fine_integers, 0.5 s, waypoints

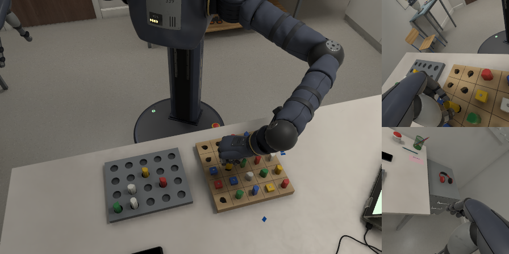R 475 -294 1062, 0 0 -100, 100 0 0, 96, tips 15 -12 123, 21 106 124, 4 106 125, -13 107 122, -28 104 102. L 480 333 813, 0 0 -100, 10 99 0, 5, tips 15 -31 124, 16 -58 125, 7 -45 63, -10 -42 56, -22 -42 51. Camera 944 346 1526, -60 -18 -78, -30 96 1
47521,-29426,106185,-22210,-22195,15,9600,1494,-1202,12307,2111,10564,12424,395,10632,12533,-1254,10667,12163,-2814,10435,10223,48005,33265,81322,1614,31335,-55,538,1527,-3142,12407,1583,-5820,12516,672,-4538,6251,-972,-4217,5590,-2192,-4164,5061

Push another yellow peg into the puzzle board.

47471,-29458,106201,-22212,-22196,11,9600,1492,-1200,12307,2113,10562,12425,393,10631,12533,-1256,10666,12164,-2815,10434,10224,48099,33143,81030,1290,31296,95,0,1648,-4479,12015,1776,-4558,12115,668,-4544,6249,-991,-4127,5683,-2105,-4034,5180
